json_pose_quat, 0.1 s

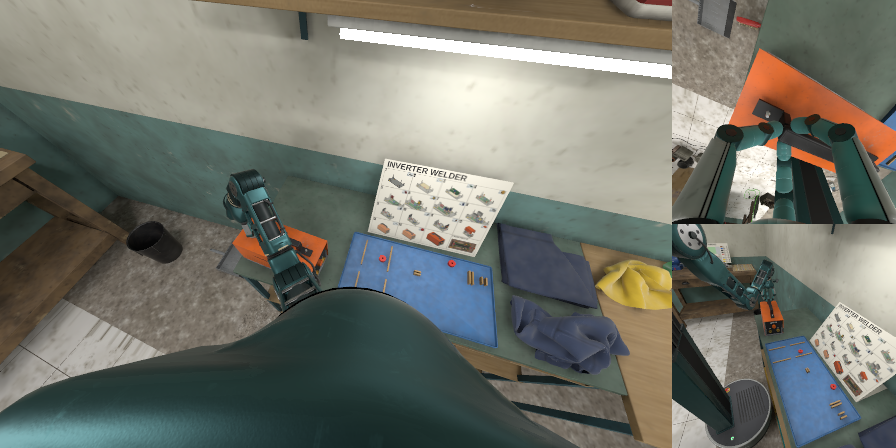R 430 349 170, 0 -5 -100, -21 -98 5, 15, tips 0 -11 149, 16 9 150, -15 9 150. Base. Camera 98 13 804, 53 10 -84, 19 -98 0
{"arm": {"position": [0.430, 0.349, 0.170], "rotation": [0.024, 0.994, -0.103, 0.001], "gripper": 0.015, "thumb": [0.000, -0.011, 0.149], "index": [0.016, 0.009, 0.150], "middle": [-0.015, 0.009, 0.150]}, "base": [0.000, 0.000, 0.000]}

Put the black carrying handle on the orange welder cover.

{"arm": {"position": [0.430, 0.349, 0.167], "rotation": [0.025, 0.994, -0.104, 0.001], "gripper": 0.019, "thumb": [0.001, -0.008, 0.148], "index": [-0.025, -0.002, 0.118], "middle": [0.025, -0.002, 0.119]}}
